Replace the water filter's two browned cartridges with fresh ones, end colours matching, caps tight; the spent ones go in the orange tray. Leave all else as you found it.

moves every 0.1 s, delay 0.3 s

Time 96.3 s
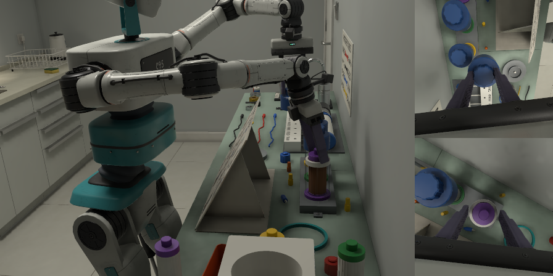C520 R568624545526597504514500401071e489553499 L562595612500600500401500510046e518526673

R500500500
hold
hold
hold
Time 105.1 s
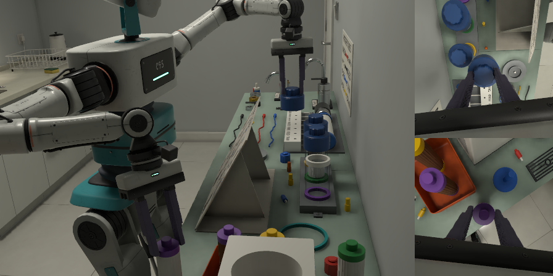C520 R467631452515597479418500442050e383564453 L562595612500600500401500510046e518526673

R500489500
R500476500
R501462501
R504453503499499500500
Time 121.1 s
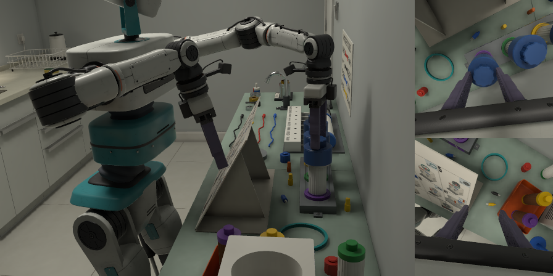C520 R497604501525597503514500401072e426547447 L567615545500600500537500593056e530544611

L500500500500446500500
L500500500500445500500
L500500500499445500500e498493500
L500500500499445500500
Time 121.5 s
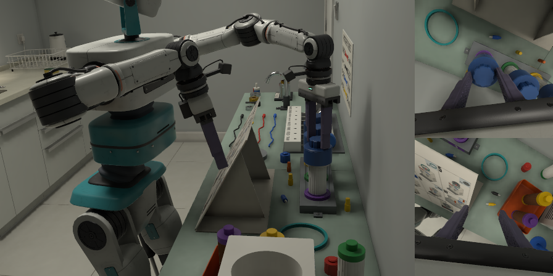C520 R497604501525597503514500401072e426547447 L567615545501600500456500590056e530541611

L500499500500449500500
L500500500500469500500
L500500500500490500500
hold
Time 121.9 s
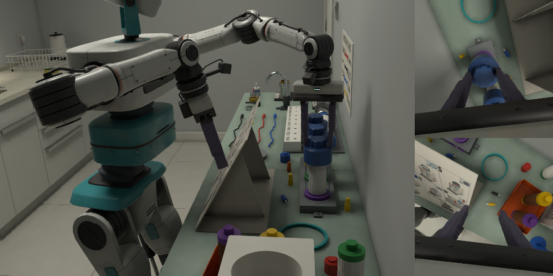C520 R497604501526597503514500401072e426547447 L567615545500600500404501528056e529539610

L500500500500500500477
hold
hold
hold
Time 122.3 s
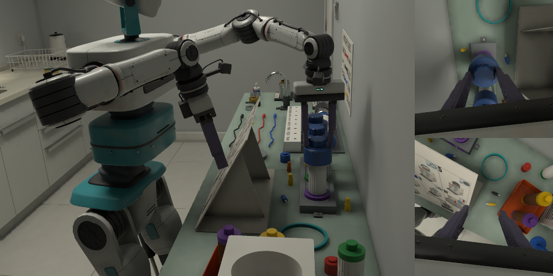C520 R497604501525597503514500401072e426547447 L567615545501600500401501510056e529539609

L500500500500504500500
L500500500500523500500e500500500
L500500500500544500500
L500500500500553500500
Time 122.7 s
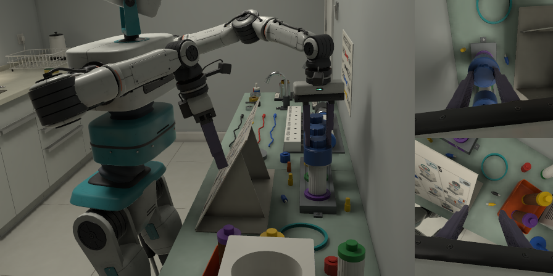C520 R497604501525597503514500401072e426547447 L567615545500600500401500511046e529539609

L500500500500555500500e502504502
L500500500500555500500
L500500500500555500500
L500500500500555500500e501503501
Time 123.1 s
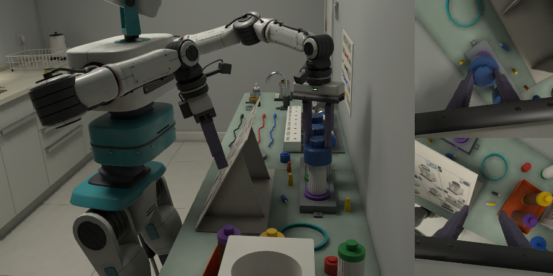C520 R497604501525597503514500401072e426548447 L567615545500600500428500569046e529540610

L500500500500554500500
L500501500500554500500
L500501500500555500500
L500501500500555500500e500501500
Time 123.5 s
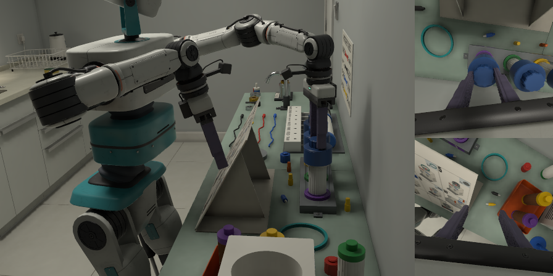C520 R497604501525597503514500401072e426547447 L567615545500600500503500600046e530542611

L500501500500555500500
L500501500500555499500
L500501500500555499500
L500501500500555499500e501502501
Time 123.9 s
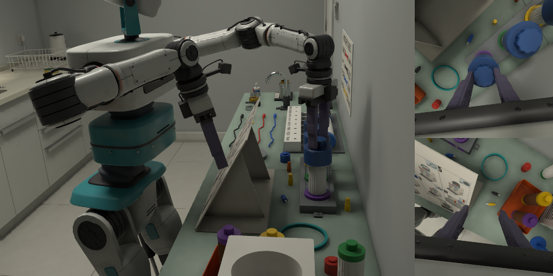C520 R497604501525597503514500401072e426547447 L567616545500600500569500572046e531544611

L501501500500555499500
L501501500500555499500
L501501500500554499500e501502502
L501501500500554499500
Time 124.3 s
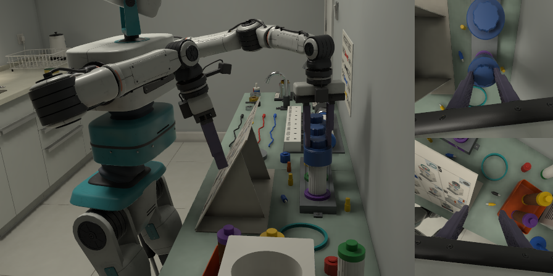C520 R497604501525597503514500401072e426548447 L567616545500600500599500487046e531546611

L501501500500551499511
L501501500500532499500
hold
L500500500
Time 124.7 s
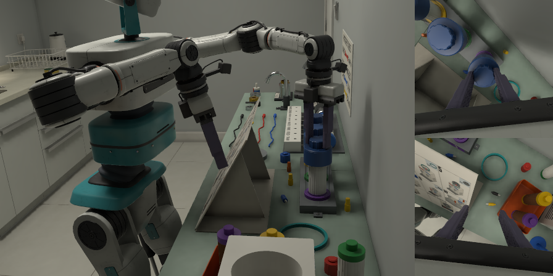C520 R497604501525597503514500401072e427547447 L567616545500600500557500418046e531547611

L500499500499500500500
hold
hold
hold
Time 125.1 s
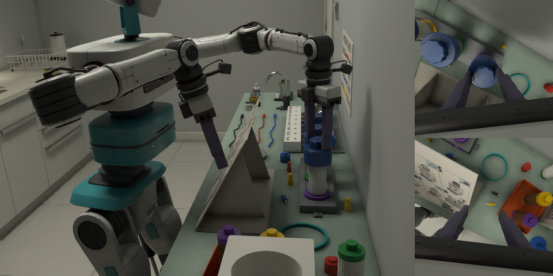C520 R497604501525597503514500401072e426547447 L567616545500600500541500409057e532548612

L500500500500477500500e499495498
L500500500500453500500
L500500500500446500500
L500500500500446500500e499496498
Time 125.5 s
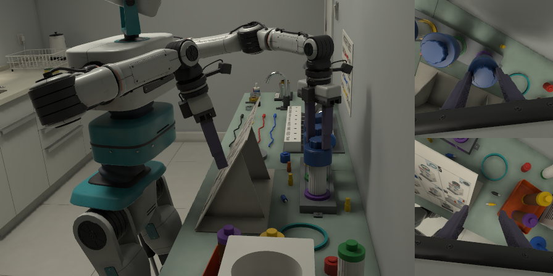C520 R497604501525597503514500401072e426547447 L567616545500600500545499411057e532548612

L500500500500445500500
L500499500500445500500
L500500500500445501500e498497500
L500500500500445501500
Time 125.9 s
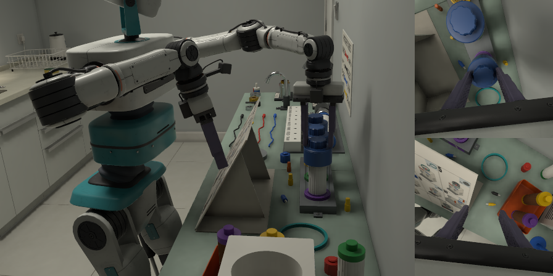C520 R497604501525597503514500401072e426547447 L567616545501600500596499472057e531546612

L500500500500445500500
L500500500500445500500e498494500
L500500500500446500500
L499500500500446500500
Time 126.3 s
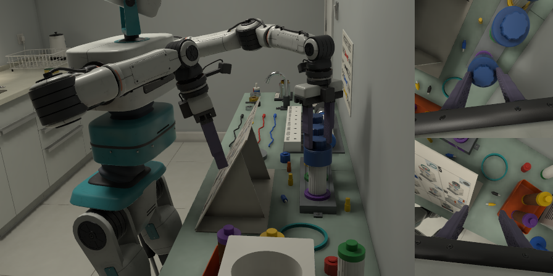C520 R497604501526597503514500401072e427547447 L567616545500600500590500544057e531545611

L500500500500445500500e498495500
L501500500500445500500
L500499500500445500500
L499500500500445500500e498495499
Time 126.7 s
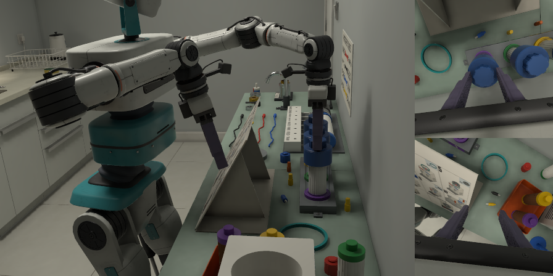C520 R497604501525597503514500401072e426547447 L567616545500600500517500598057e530543611

L500500500499446500500
L500500500499446500500
L500500500500445500500e497494498
L500500500500449500500
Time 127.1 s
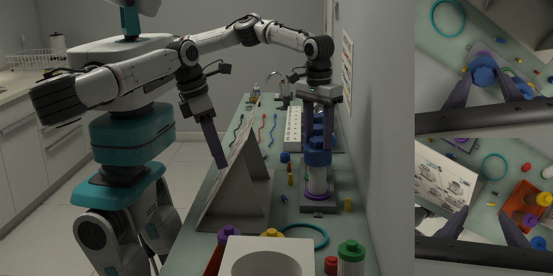C520 R497604501525597503514500401072e427547447 L567616545500600500438500579057e529541610

L500499499500469500500
L500500500500489500500
hold
L500500500500500500477
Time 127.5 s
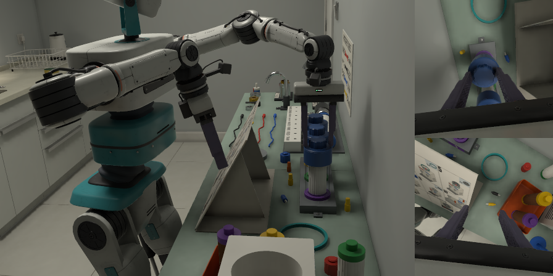C520 R497604501525597503514500401072e426548447 L567616545500600500401500514057e529539609

hold
L500500500
hold
hold
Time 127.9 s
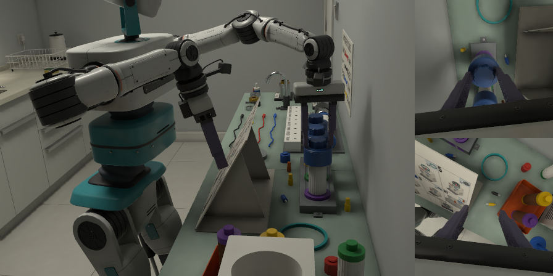C520 R497604501526597503514500401072e426547447 L567616545500600500400500509057e529539609

hold
L500500500500504500500
L500500500500524500500
L500500500500544500500e501502502
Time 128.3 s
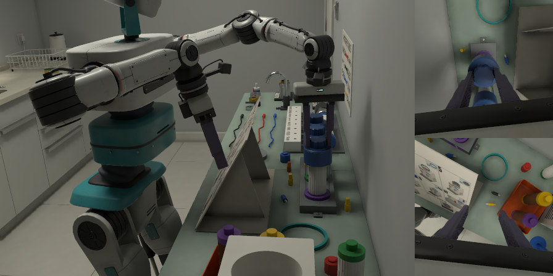C520 R497604501526597503514500401072e426547447 L567616545500600500400500510046e529539609

L500500500500553500500
L500500500500555500500
L500500500500555500500e501503502
L500500500500554500500
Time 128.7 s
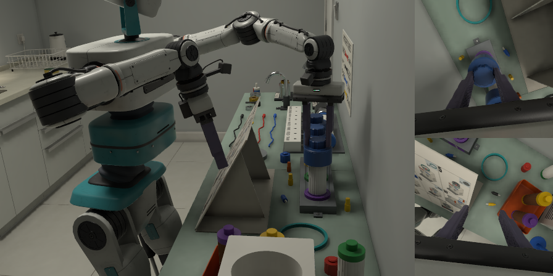C520 R497604501525597503514500401072e426547447 L567616545500600500415500552046e529540610

L500500500500554500500
L500500500500555500500
L500500500500555500500e501503501
L500500500500555500500
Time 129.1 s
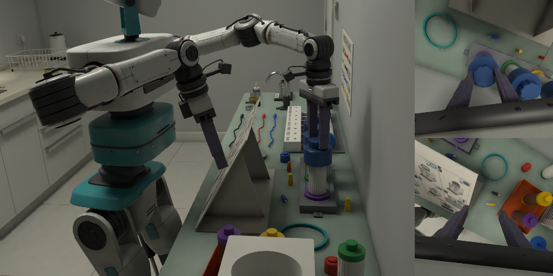C520 R497604501525597503514500401072e426547447 L567616545500600500482500598046e530542610

L500500500500555500500
L500500500500555500500e501503500
L500500500500555500500
L500500500500554500500
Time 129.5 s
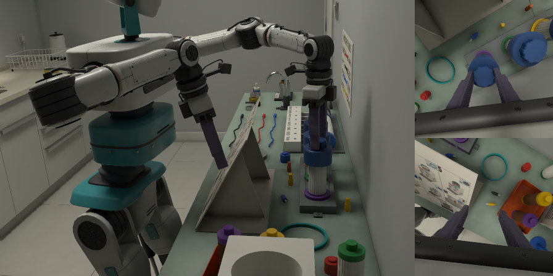C520 R497604501526597503514500401072e426547447 L567616545500600500561500579046e531544611

L500500500500554500500e500501500
L500500500500555500500
L500500500500555500500
L501500500500555500500
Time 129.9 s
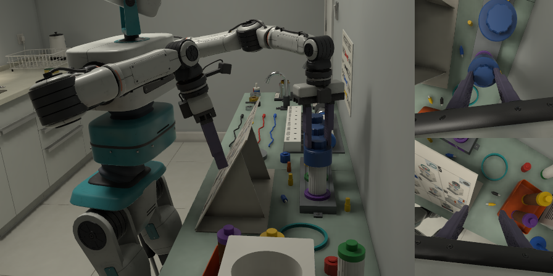C520 R497604501525597503514500401072e426547447 L567616545500600500598500518046e531546611

L501500500500553500500e500502500
L501500500500551500500
L501500500500550500500
L501500500500547499500e500499502
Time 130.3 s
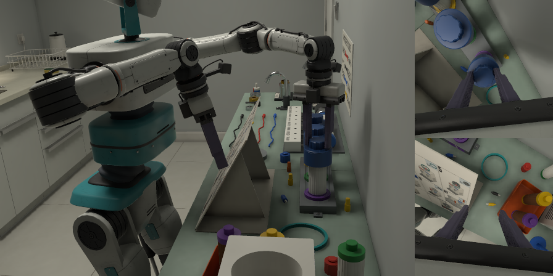C520 R497604501526597503514500401072e426547447 L567616545500600500573500431046e531548611

L501500500500530499500
L499500500500514500500
L499500500
L499500500
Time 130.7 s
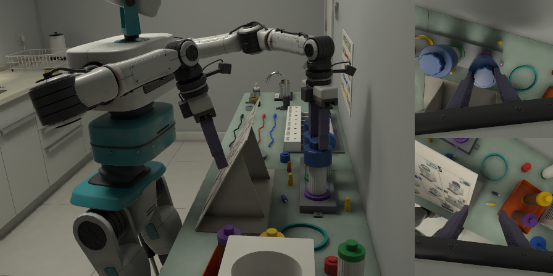C520 R498604501525597503514500401072e426547447 L567616545500600500514500401047e532548612

hold
hold
L499500500500503500518
hold
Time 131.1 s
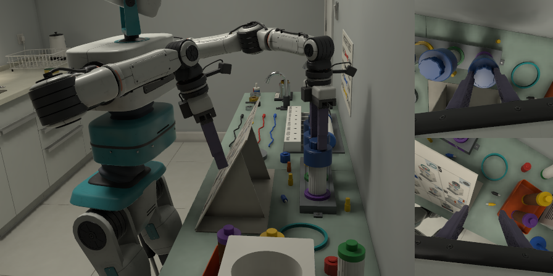C520 R497604501525597503514500401072e427547447 L567616545501600500510500401046e532548612

hold
hold
hold
hold
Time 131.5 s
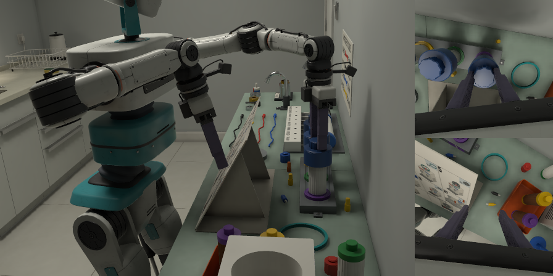C520 R497604501525597503514500401072e427547447 L567616545500600500509500400056e532548612

L500495500
L500486500
L497476503
L491469507
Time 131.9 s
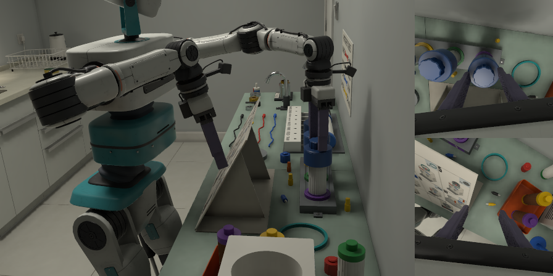C520 R497604501525597503514500401072e426547447 L567616545500600500508500400064e532548612

L483468514
L475472520
L470476524500500501500e501482535
L469478525e498482534
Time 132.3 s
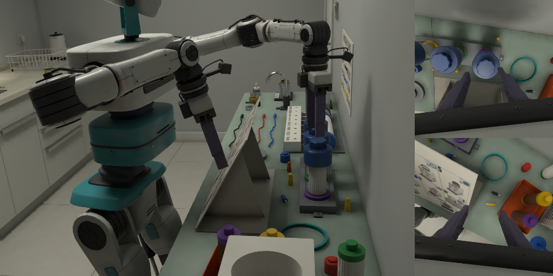C520 R497604501525597503514500401072e426547447 L564605547501600500507500400064e531543614

L473481521
L480486515
L488492509
hold
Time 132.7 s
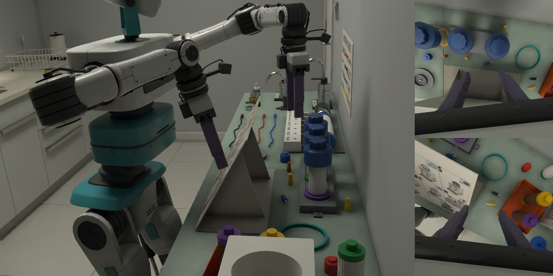C520 R497604501525597503514500401072e426548447 L552594558501600499507499400064e532535629

hold
hold
hold
hold
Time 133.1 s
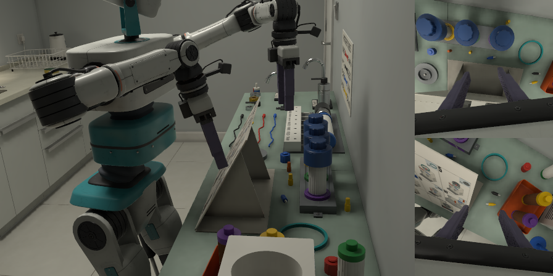C520 R497604501526597503514500401072e426548447 L548591561501600500507500400064e531533634

hold
hold
hold
hold
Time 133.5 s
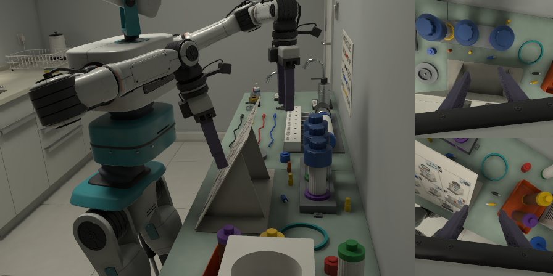C520 R497604501525597503514500401072e426548447 L548591561500600500507500400064e531533634

hold
hold
hold
hold
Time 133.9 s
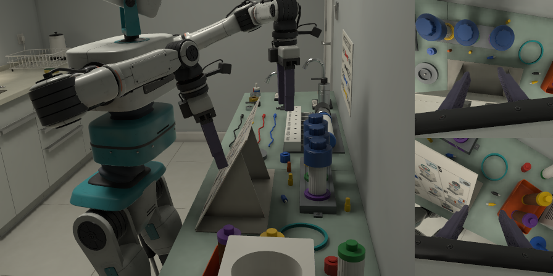C520 R497604501525597503514500401072e427548447 L548591561500600500507500400064e531533634

hold
hold
hold
hold
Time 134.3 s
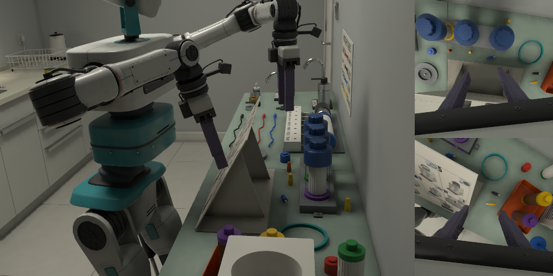C520 R497604501525597503514500401072e427548447 L548591561500600500507500400064e531533634

hold
hold
hold
hold
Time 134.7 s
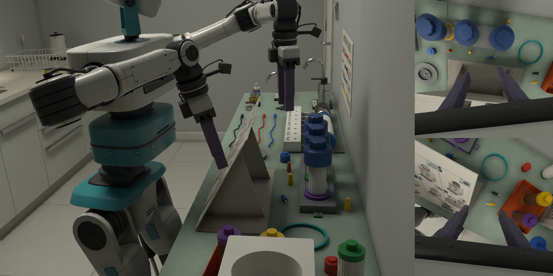C520 R497604501525597503514500401072e427548447 L548591561500600500507500400064e531533634

done
